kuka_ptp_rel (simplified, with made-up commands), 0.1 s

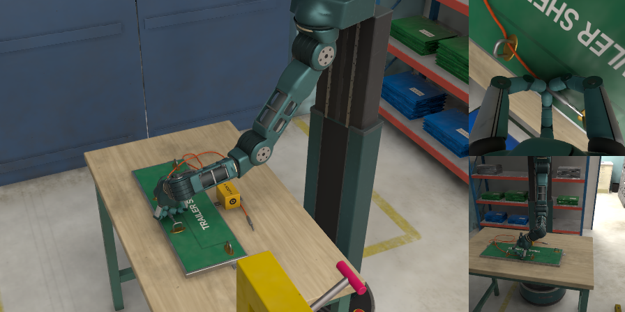R joints 9 32 55 -60 -95 -85, 507 -213 847, -10 -33 -94, 26 90 -34, 8, tips 0 -11 135, 11 7 136, -11 7 136. Torso joints 720. Base. Camera 1452 1102 2148, -57 -60 -56, -73 69 0

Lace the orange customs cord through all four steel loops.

PTP_REL {A1 -0.98, A2 0.38, A3 -0.99, A4 0.14, A5 -0.54, A6 1.01}
GRIP(0.0)
